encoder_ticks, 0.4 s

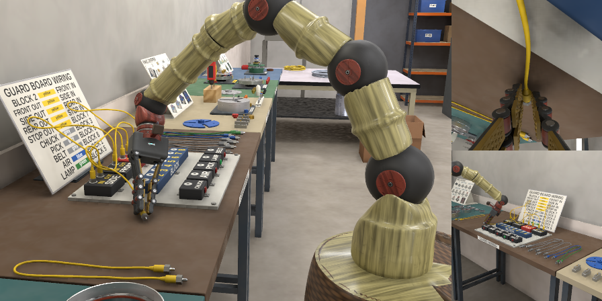R joints 46 26 23 81 34 78 14, 514 -283 888, 13 64 -76, -95 -14 -28, 12. Torso joints 90. Base. Camera 573 812 1322, -22 -94 -27, -97 22 1
2570,2344,2310,2971,2429,2931,2212,12,90,0,0,2048

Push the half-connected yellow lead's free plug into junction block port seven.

2598,2242,2295,3007,2433,2918,2124,0,90,0,0,2048
